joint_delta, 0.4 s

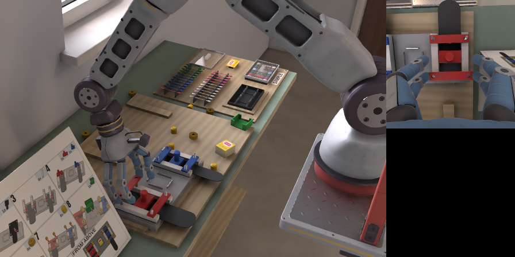R joints -17 50 100 8 52 -79, 713 165 83, -38 0 -93, 0 100 0, 78, tips 18 -47 147, 18 47 147, -18 50 146, -18 -50 146. Torso joints 462. Camera 245 1003 899, 30 -77 -56, -91 -40 6

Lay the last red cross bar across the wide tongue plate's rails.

R501506501501493499501t500500500i500500500m500472498r500528497
